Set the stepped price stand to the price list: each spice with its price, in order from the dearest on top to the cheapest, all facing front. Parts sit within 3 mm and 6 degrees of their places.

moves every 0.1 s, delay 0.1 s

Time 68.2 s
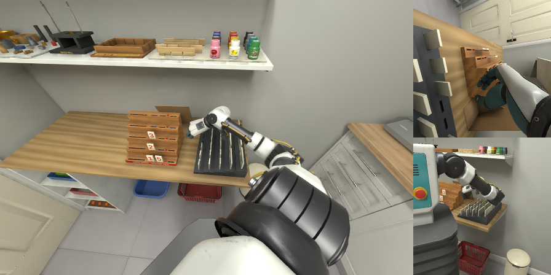C546 R489639394480583553407500464018t515530625i523563626m506563625r490540566l478539559e573598319 E455546

R538503534501528500500
R536503533501525500500
R529503528501519500500
R523504522501514500500
R514505513501508500500
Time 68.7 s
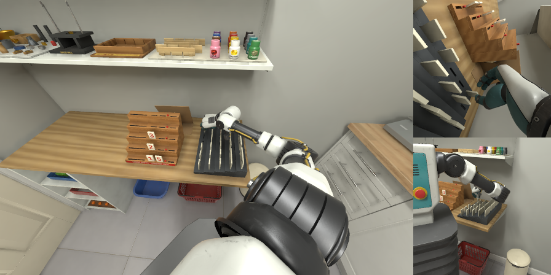C546 R506641409501582557400500502018t515530625i523563626m506563625r490540566l478539559e576596319 E455546

R508505507
hold
hold
hold
hold
R499500499
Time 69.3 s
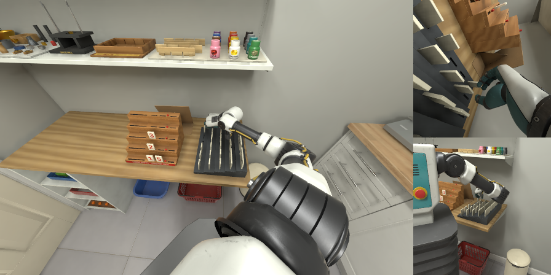C546 R510644413505582557400500509018t515530625i523563626m506563625r490540566l478539559e575597319 E455546

R499505499
R500512499t500506500i500495500m500495500
R500518499
R500519499t500506500i500494500m500495500
R499515499t500506500i500494500m500495500
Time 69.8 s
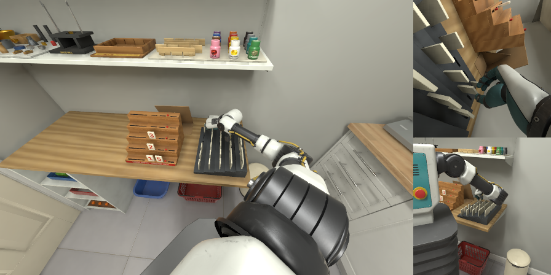C546 R511648414505582557400500509011t515534625i524560626m506560626r490540566l478539559e573600317 E455546

R499508499t500505500i500494500m500495500
R499503499t500506500i500494500m500495500
Rt500504498i500498499m500499499
Rt501509496i499497498m500498498r500500498l501500499
R500499499t502513495i498495497m499496497r500500497l501500497
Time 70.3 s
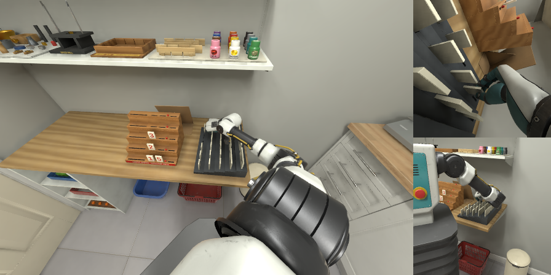C546 R510653414505582558400500509003t514537626i524555627m506555626r490540566l478539559e571604317 E455546

R499495499t502513495
R499490499t502512496i499494498m499495498r500500497
R496482497500499499500r500500497l500500498
R493476495500497499500l500500498
R486472491500492500500r500500497l500501498
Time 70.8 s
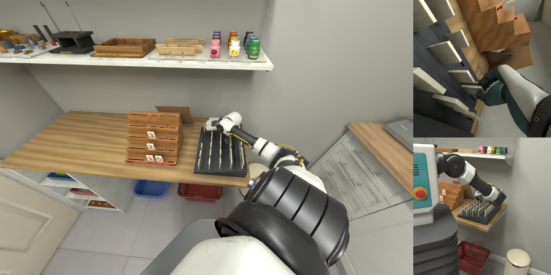C546 R510650413505582557400500509002t515539624i524555626m506556625r490540562l479540556e572602317 E455546

R479472488500487501500
R470472482499481501500m500494497r500501497l500501498
R464470478499476501500
R461470474499472501500
R459472472500469501500i498493497r499501498l500501498
